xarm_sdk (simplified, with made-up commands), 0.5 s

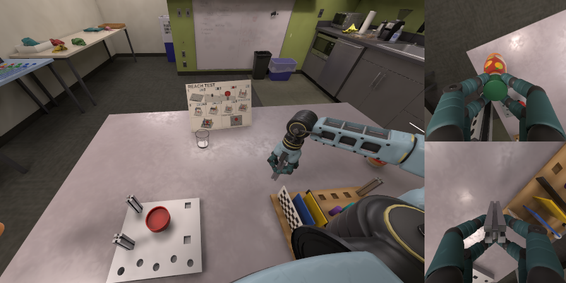R 330 -428 923, 0 -1 -100, -93 -36 1, 17, tips 19 -17 130, 19 17 130, -19 6 127, -19 -6 127. L 491 470 1146, 0 0 -100, 74 -67 0, 16, tips 19 16 130, 19 -16 130, -19 -13 130, -19 12 130. Base. Camera 127 -35 1422, 64 -31 -71, -43 -90 0
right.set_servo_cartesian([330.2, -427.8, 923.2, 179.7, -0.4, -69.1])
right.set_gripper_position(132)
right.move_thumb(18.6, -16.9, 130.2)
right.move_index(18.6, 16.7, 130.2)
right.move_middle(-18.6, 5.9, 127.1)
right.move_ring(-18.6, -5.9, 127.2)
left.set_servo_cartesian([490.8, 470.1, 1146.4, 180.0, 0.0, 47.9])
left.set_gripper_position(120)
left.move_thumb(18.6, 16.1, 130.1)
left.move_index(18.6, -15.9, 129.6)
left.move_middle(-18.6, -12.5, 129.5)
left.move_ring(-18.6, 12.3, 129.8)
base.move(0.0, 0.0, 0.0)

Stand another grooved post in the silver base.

right.set_servo_cartesian([374.5, -280.8, 927.7, 180.0, -0.1, -49.9])
right.set_gripper_position(20)
right.move_thumb(18.6, -4.3, 125.4)
right.move_index(18.6, -2.2, 122.2)
right.move_middle(-18.6, -1.5, 123.2)
right.move_ring(-18.6, 1.9, 123.4)
left.set_servo_cartesian([490.5, 470.0, 1148.2, 180.0, 0.1, 47.9])
left.set_gripper_position(3)
left.move_thumb(17.4, -8.8, 117.2)
left.move_index(24.6, 20.1, 105.1)
left.move_middle(-12.6, 15.5, 112.5)
left.move_ring(-12.6, -16.7, 112.8)
base.move(0.1, 0.1, 0.0)
